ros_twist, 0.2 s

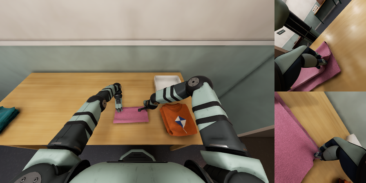R 495 -69 27, -15 1 -99, 98 15 -15, 0, tips 13 35 105, 14 46 106, 1 41 106, -10 38 102. L 476 156 25, -16 0 -99, 97 18 -15, 0, tips 18 -35 106, 16 -46 106, 6 -41 106, -10 -38 102. Base. Head 0 52. Camera 131 0 733, 61 0 -79, 0 -100 0

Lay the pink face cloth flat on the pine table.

right_twist: {linear: {x: 0.000, y: 0.000, z: 0.000}, angular: {x: 0.00, y: 0.00, z: 0.00}}
right_gripper: {position: 0.000}
right_thumb: {thumb_x: 0.000, thumb_y: 0.000, thumb_z: 0.000}
right_index: {index_x: 0.000, index_y: 0.000, index_z: 0.000}
right_middle: {middle_x: 0.000, middle_y: 0.000, middle_z: 0.000}
right_ring: {ring_x: 0.000, ring_y: 0.000, ring_z: 0.000}
left_twist: {linear: {x: -0.002, y: 0.001, z: 0.001}, angular: {x: 0.00, y: 0.00, z: 0.00}}
left_gripper: {position: 0.000}
left_thumb: {thumb_x: 0.000, thumb_y: 0.000, thumb_z: 0.000}
left_index: {index_x: 0.000, index_y: 0.000, index_z: 0.000}
left_middle: {middle_x: 0.000, middle_y: 0.000, middle_z: 0.000}
left_ring: {ring_x: 0.000, ring_y: 0.000, ring_z: 0.000}
cmd_vel: {linear: {x: 0.000, y: 0.000}, angular: {z: 0.00}}
head: {pan: 0.00, tilt: 0.00}
